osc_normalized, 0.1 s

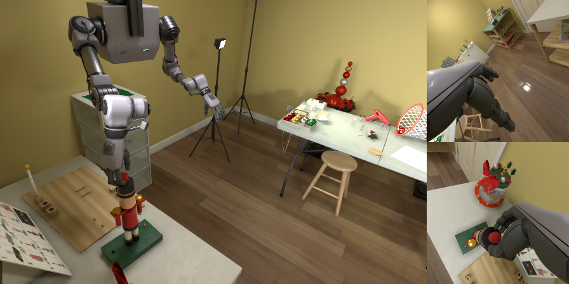R 639 -368 361, -21 27 -94, 57 -75 -34, 38, tips 15 20 124, 23 73 125, 5 73 125, -11 40 66, -27 37 59. L 306 344 240, 10 12 -99, -99 6 -9, 96, tips 15 12 123, 26 -105 124, 5 -106 125, -16 -106 122, -40 -102 103. Base. Camera 1290 -635 898, -60 61 -51, 68 73 7

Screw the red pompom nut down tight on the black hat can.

[0.000, 0.002, 0.000, 0.003, 0.007, 0.319, 0.21, 0.000, 0.000, 0.000, 0.000, 0.000, 0.000, 0.000, 0.000, 0.000, 0.000, 0.000, 0.000, 0.000, 0.000, 0.000, 0.000, 0.000, 0.000, 0.000, 0.000, 0.000, -1.00, 0.000, 0.000, 0.000, 0.000, 0.000, 0.000, 0.000, 0.000, 0.000, 0.000, 0.000, 0.000, 0.000, 0.000, 0.000, 0.000, 0.000, 0.000]
